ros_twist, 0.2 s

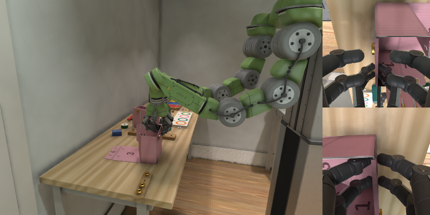R 546 -16 108, 0 0 -100, -100 0 0, 4, tips 19 -11 144, 18 8 144, -18 9 144, -18 -11 144. L 545 83 158, 1 -36 -93, 100 -1 1, 30, tips 19 23 130, 18 -23 130, -18 -23 130, -18 23 131. Base. Camera 403 958 487, 14 -96 -25, -99 -15 2

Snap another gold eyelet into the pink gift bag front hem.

right_twist: {linear: {x: -0.001, y: 0.001, z: 0.032}, angular: {x: 0.00, y: 0.00, z: 0.00}}
right_gripper: {position: 0.007}
right_thumb: {thumb_x: 0.000, thumb_y: -0.012, thumb_z: 0.002}
right_index: {index_x: 0.000, index_y: 0.011, index_z: 0.002}
right_middle: {middle_x: 0.000, middle_y: 0.011, middle_z: 0.002}
right_ring: {ring_x: 0.000, ring_y: -0.010, ring_z: 0.002}
left_twist: {linear: {x: 0.012, y: 0.148, z: 0.016}, angular: {x: 0.64, y: -0.07, z: -0.11}}
left_gripper: {position: 0.030}
left_thumb: {thumb_x: 0.000, thumb_y: 0.000, thumb_z: 0.000}
left_index: {index_x: 0.000, index_y: 0.000, index_z: 0.000}
left_middle: {middle_x: 0.000, middle_y: 0.000, middle_z: 0.000}
left_ring: {ring_x: 0.000, ring_y: 0.000, ring_z: 0.000}
cmd_vel: {linear: {x: 0.000, y: 0.000}, angular: {z: 0.00}}
